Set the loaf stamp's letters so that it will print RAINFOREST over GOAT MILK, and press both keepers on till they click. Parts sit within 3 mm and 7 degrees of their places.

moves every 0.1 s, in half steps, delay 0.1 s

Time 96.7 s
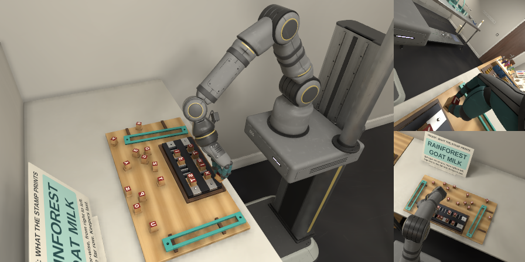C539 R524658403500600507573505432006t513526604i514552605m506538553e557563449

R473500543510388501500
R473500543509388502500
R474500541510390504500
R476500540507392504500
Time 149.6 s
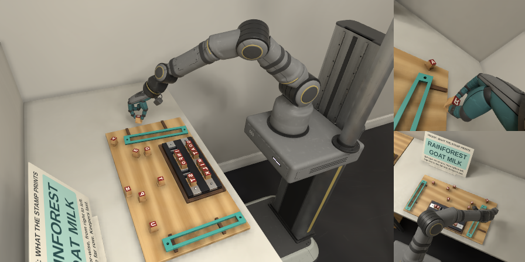C539 R454661475496600500402496521006t513525604i513551605m506537554e544573448

R543484463504582520500e558558325
R545492457504596517500
R545486455505602515500
R542480452502604513500
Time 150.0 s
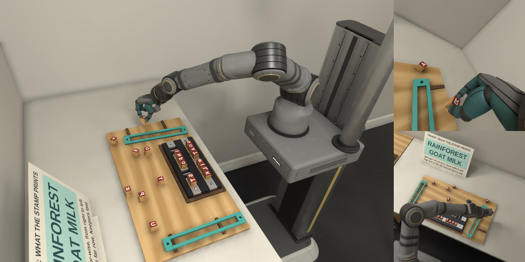C539 R461660470491599504423490562006t513525604i513551605m506537552e553586421

R544484450502606510500
R547490453498606506500
R550498456496608505500
R551500457493608502500
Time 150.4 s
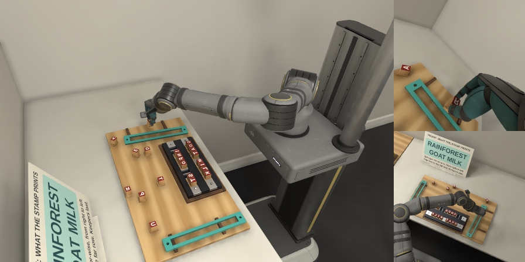C539 R468658462490599508469489594006t513525604i513551605m506537552e558608408

R551502457492608503500
R553502458490608505500e464524519
R553500458490606505500e460514524
R553500458489606506500e462508525
